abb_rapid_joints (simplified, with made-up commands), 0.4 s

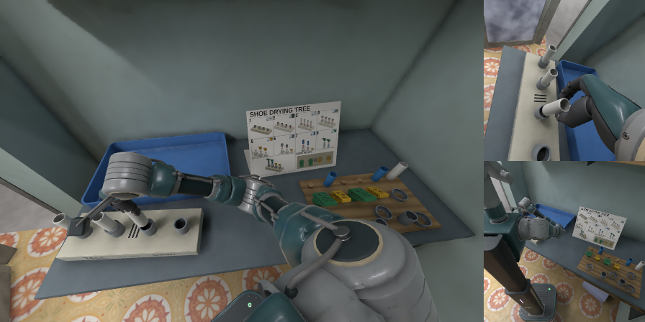R joints 44 15 -47 118 29 -99 33, 481 66 1024, 1 1 -100, 88 48 1, 25, tips 15 25 124, 24 64 125, 7 66 126, -10 43 56, -22 42 51. Torso joints 756. Base. Head -37 48. Camera 116 -50 1475, 53 -40 -75, -60 -80 0
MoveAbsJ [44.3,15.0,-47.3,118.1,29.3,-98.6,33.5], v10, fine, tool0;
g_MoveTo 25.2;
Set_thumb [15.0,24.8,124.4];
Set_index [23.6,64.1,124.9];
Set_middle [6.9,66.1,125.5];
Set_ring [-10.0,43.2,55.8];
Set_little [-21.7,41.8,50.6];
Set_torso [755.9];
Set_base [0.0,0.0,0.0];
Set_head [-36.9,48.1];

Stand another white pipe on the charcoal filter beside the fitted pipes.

MoveAbsJ [43.7,15.1,-50.3,117.5,26.1,-98.2,33.3], v50, fine, tool0;
g_MoveTo 10.0;
Set_thumb [16.0,33.8,122.4];
Set_index [22.9,60.7,123.9];
Set_middle [6.1,60.8,123.2];
Set_ring [-10.1,42.9,55.7];
Set_little [-21.4,41.8,50.6];
